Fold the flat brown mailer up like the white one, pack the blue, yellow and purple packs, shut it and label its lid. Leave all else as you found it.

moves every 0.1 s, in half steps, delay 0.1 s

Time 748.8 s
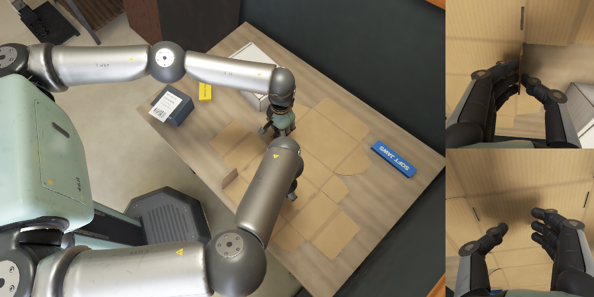C566 R520729313498600503435496576037t500472645i523526646m500526646r477526646e490620254 L524729363503600496434505575000t500509645i523492646m500493647r477494647e449635367

R485494495502504500500 L483498503500502500500
R472490488506508501500 L481498504500506500500
R457490479509510504500 L482498509500512500500
R449488471511514506500 L483498513500516500500i500506497m500506498r500504498
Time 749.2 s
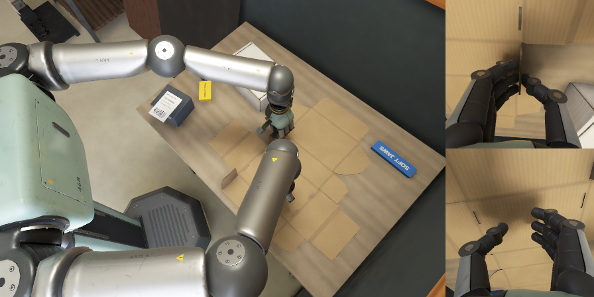C566 R516728311497600506438493578037t500472645i523526646m500526646r477526646e490619245 L522729363503600496436505577000t500509645i523491647m500493647r477494647e448634373

R445488468511516508500 L485498513500518500500
R447488469511514506500 L485498515500520500500
R445490468511514506500 L485498515500520500500
R445490468511516508500e487502432 L485498515500520500500
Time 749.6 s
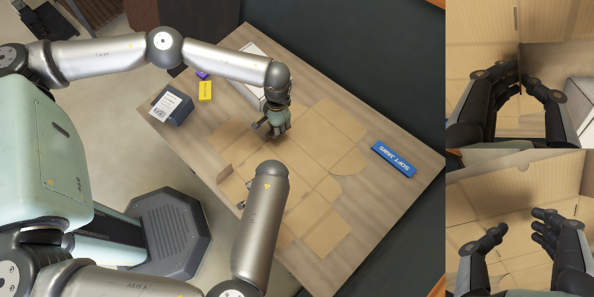C566 R505726304494599515448484584037t500472645i523526646m500526646r477526646e488620228 L520729366503600495447505585000t500509645i523491647m500493647r477495646e447632378

R445488468511516508500 L485498513500520500500
R447488471511514506500 L485498513500518500500
R447490471511514506500 L486500509500516500500
R450490473511514506500 L488498508500514498500
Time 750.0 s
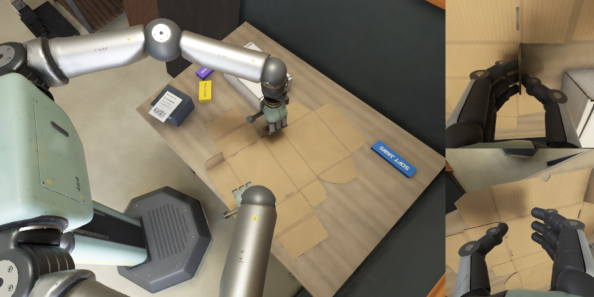C566 R493723298491597524459474587037t500472645i523526646m500526646r477526646e483621213 L518729369502600495460505591000t500509645i523491646m500493647r477495646e446630382

R458492475509512506500 L489498506500512500500
R465494481507508506500 L491498506500510500500i500508497r500502499
R472494486505506503500 L493498505500508500500
R479496492504506503500
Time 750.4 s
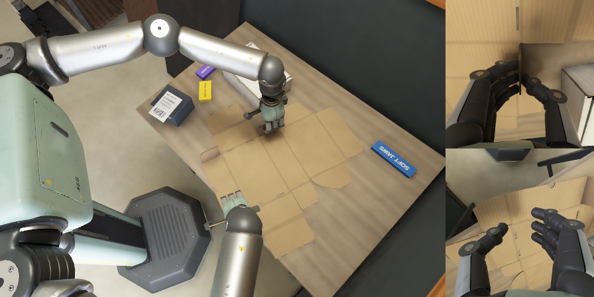C566 R485722292489594531467467589037t500472645i523526646m500526646r477526646e478623203 L517729370502600495468505595000t500509645i523491646m500493647r477495646e446630384

hold
R496498499 L494500501
hold
hold
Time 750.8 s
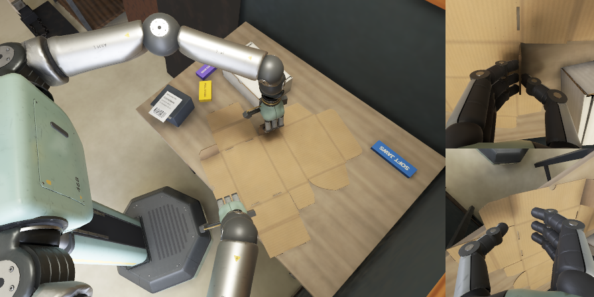C566 R483722292489594532469466589037t500472645i523526646m500526646r477526646e478623201 L517729370502600495469505595000t500509645i523491646m500493647r477494646e445630384

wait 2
L491498502
R497498504 L489500504
R497498505
L494498501
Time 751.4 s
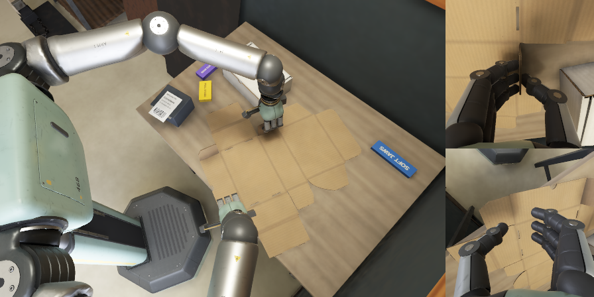C566 R483722292489594532469466589037t500472645i523526646m500526646r477526646e478623202 L516729371502600495469505595000t500509645i523491646m500493647r477494646e445629386

hold
hold
L498500502500502500500
L500500502500504500500
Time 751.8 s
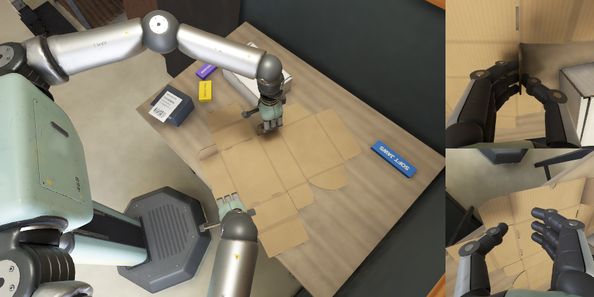C566 R483722292489594532469466589037t500472645i523526646m500526646r477526646e478623202 L516729371502600495469505595000t500509645i523491646m500493647r477494646e445629386

L501498504500508500500
L503498505500508500500
L501500504500506500500
L500500502500506498500
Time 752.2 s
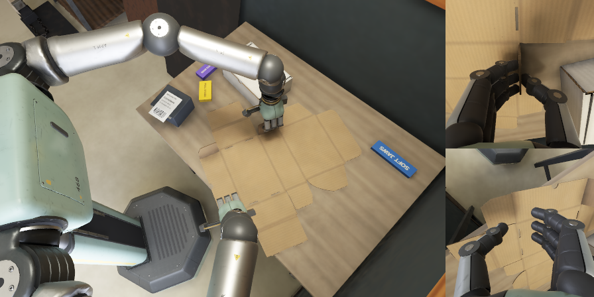C566 R483722292489594532469466589037t500472645i523526646m500526646r477526646e478623202 L517729371501600495473505596000t500509645i523491646m500493647r477494646e446630383

hold
hold
Lt500492496i500506498m500505498r500501500
Lt500497499i500502499m500502499
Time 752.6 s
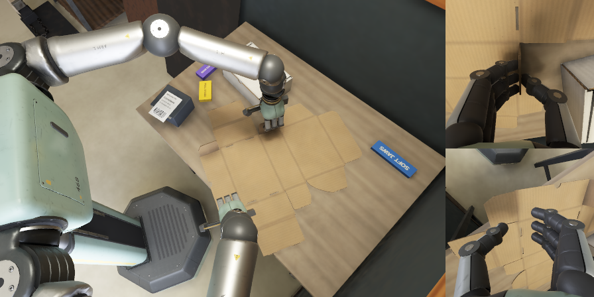C566 R483722292489594532469466589037t500472645i523526646m500526646r477526646e478623202 L517729371502600495475505597001t500511645i523490647m500492647r477494646e446630383

Lt500501500i500499500m500499500r500499500
hold
Lt500501500i500499500m500499500r500499500
Lt500501500i500499500m500499500r500498500
Lt500503500i500497500m500497500r500497500
L496498501t500507500i500493500m500493500r500492500
Lt500510500i500490500m500490500r500489501
Lt500511500i500489500m500488500r500487501
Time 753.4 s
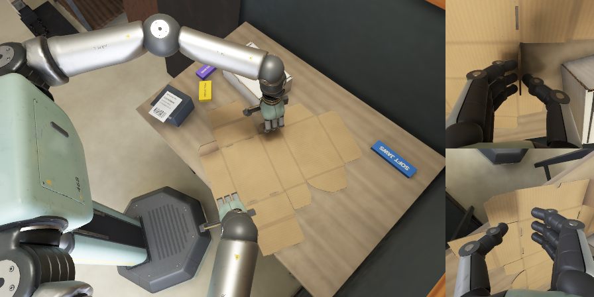C566 R483722292489594532469466589037t500472645i523526646m500526646r477526646e478623202 L517729371502600495475505597012t500516645i523484647m500486647r477487646e446630383

Lt500512500i500488500m500488500r500487500
Li500492500m500491500r500490500
Li500496500
hold
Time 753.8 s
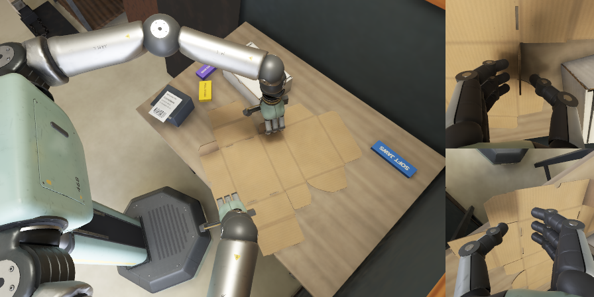C566 R483722292489594532469466589037t500472645i523526646m500526646r477526646e478623202 L517729371502600495475505597034t500527645i523473647m500475647r477475647e446630383

hold
hold
R498500500 L494494501
R499504494502498500500 L488470498
R503510486 L477446491
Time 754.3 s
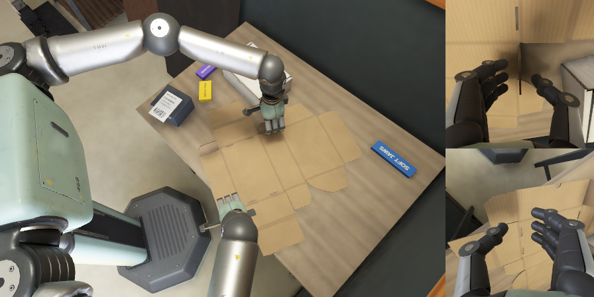C566 R484722291488594533469465589037t500472645i523526646m500526646r477526646e477624201 L517727371502600495475505597036t500528645i523473647m500474647r477474647e445628385

R506514481504498501500 L453450470500494502500
R509516477506498501500 L429470447502490502500e482474547
R512520474508498502500e486506479 L418492430502488500500e482490539
R512522472507498504500 L422508421502488500500e492508519
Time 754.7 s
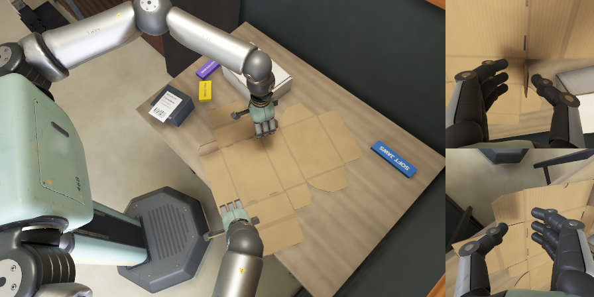C566 R486726286487592536468461587037t500472645i523526646m500526646r477526646e474626197 L504720361502600496469504595036t500528645i523473647m500474647r477474647e441622396

R511524478505498503500 L439526412504492503500e510520480
R507528487504500501500 L461540412505496503500e525516446
R501528496 L478556430e526518442
R498524500 L487566454502498500500
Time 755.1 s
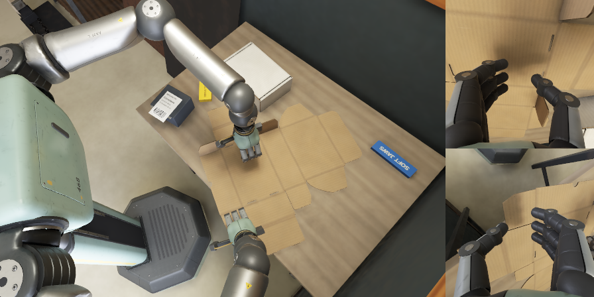C566 R488732283485591539468458585037t500472645i523526646m500526646r477526646e473628195 L494729342500600500465501594036t500528645i523473647m500474647r477474647e444625389

R497518505 L492558480
R495514505500500500500 L495546497
R495510505 L497532504
R495508503 L498526502
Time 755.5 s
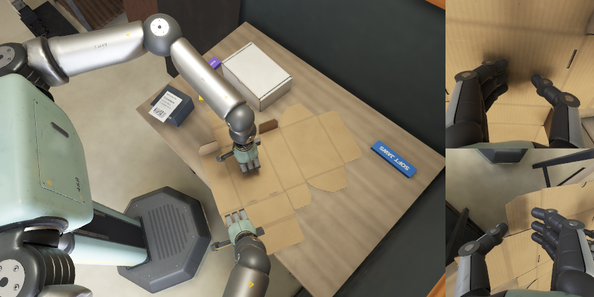C566 R488736284485591539468458585037t500472645i523526646m500526646r477526646e474629196 L494739340500600500464500593036t500528645i523474646m500474646r477474647e445632385

R498506500 L498518502m500499500
hold
hold
Lm500498501
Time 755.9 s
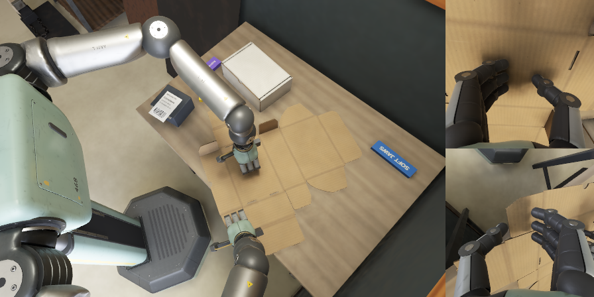C566 R487737283485591539468458585037t500472645i523526646m500526646r477526646e474630197 L494739339500600500464500593036t500529645i523474646m500475646r477475646e445632384

L497518504i500498501m500497501r500498501
Lt500499500
R502496502 Lr500497501
hold
Li500497502m500496501
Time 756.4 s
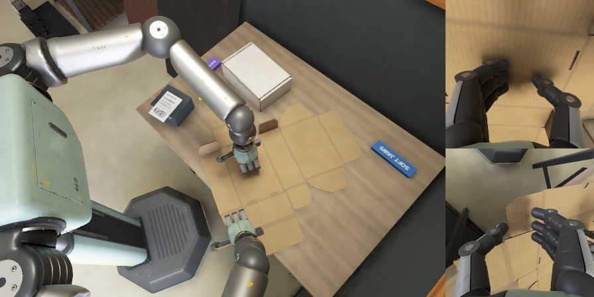C566 R488737284485591539468458585037t500472645i523526646m500526646r477526646e475630197 L494739339501600500464500593036t500529645i523474646m500475646r477475646e445632384

hold
Lr500496501
Lm500496502
R497498505 L497518504502502500500m500495502
R491496514500502500500 Lt500499500i500496502
R488496518 L497518505500502500500r500495501
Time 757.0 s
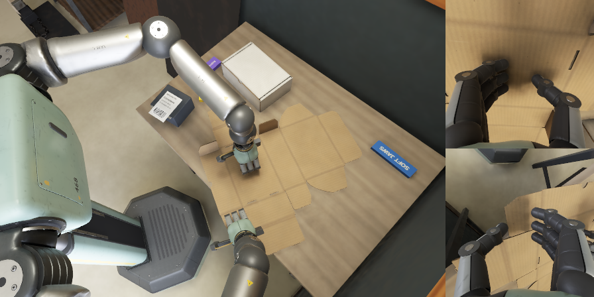C566 R487736285485591540469458585037t500472645i523526646m500526646r477526646e475630197 L494739339500600500465500594036t500529645i523474646m500475646r477475646e445632384

R490498516
R493500515
R495500515
R495498513t500503500 Lm500495502
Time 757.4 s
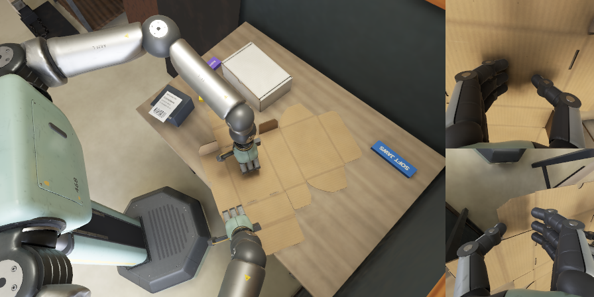C566 R486736287486591539469459586041t500468645i523526646m500526646r477526646e476630199 L494739340500600499465501594036t500528645i523474646m500474646r477473646e445632385

R495496513 Li500496502
R496490511t500506499
R496478511t500508499 Lm500494502r500497502
R495466513t500510498 Lt500500501
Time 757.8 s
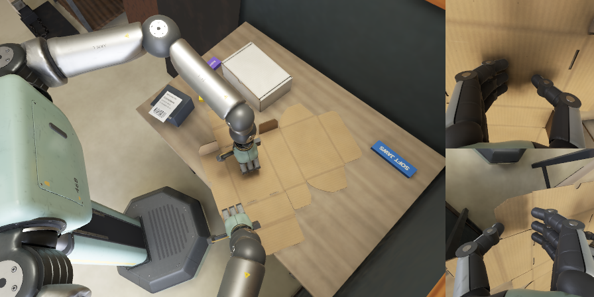C566 R486734288486591539469459586044t500465646i523526646m500526646r477526646e476629199 L494739340500600499466501594036t500528645i523474647m500474647r477473646e445632385

R492460517t500512498
R491460523t500513498
R488462528t500514498 Lm500494501r500497501
R486466536t500514497
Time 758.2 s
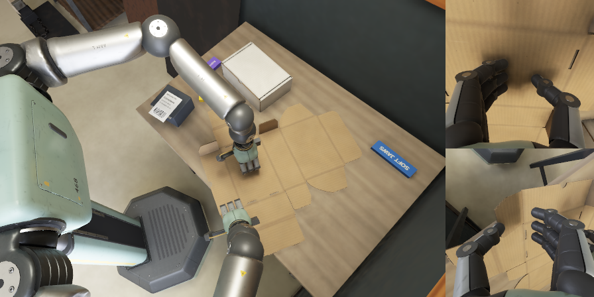C566 R484725290486591539469459586041t500467645i523526646m500526646r477526646e476626199 L494739340501600499466501594036t500528645i523474647m500474647r477473647e445632385

R486474540t500514497
R491482523505500503500t500513497
R502488488511500504500t500509499 Lr500498501
R515502456515500505500t500500501 Li500496501
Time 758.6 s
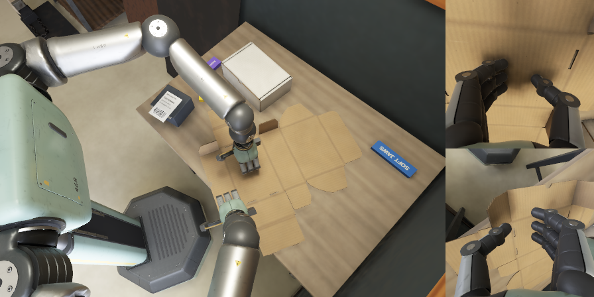C566 R483720294485590541470456585029t500480643i523526646m500526646r477526646e475625198 L494739340500600498466502594037t500527645i523473647m500472647r477472647e445632385

R521526439517500506500t500493502 L496518501t500502500
R519550449519500508500t500492502e471524463 Lr500499500
R512564472519500508500t500493501e488524487 Lm500497501
R500556502515500505500e503530505
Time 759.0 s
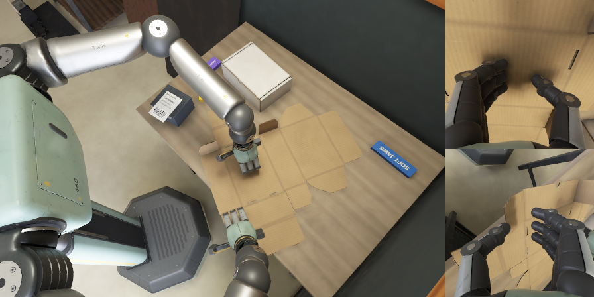C566 R487730283480582553472443578035t500474645i523526646m500526646r477526646e469630189 L494739340501600499466501594038t500528645i523474646m500473647r477473647e445632385

R490532529512500502500e508524512
R486504538506500501500 Lr500499501
R486484536502500500500 Lt500502501m500497501
R485472534
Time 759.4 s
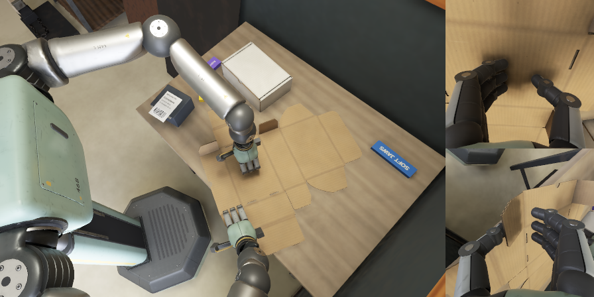C566 R485732290479579558473439574037t500472645i523526646m500526646r477526646e471633192 L494739340501600499466501594038t500528645i523474646m500473647r477473647e445632386

R486462536
R486464540
R485472544 Lm500497501
R482482549t500501500
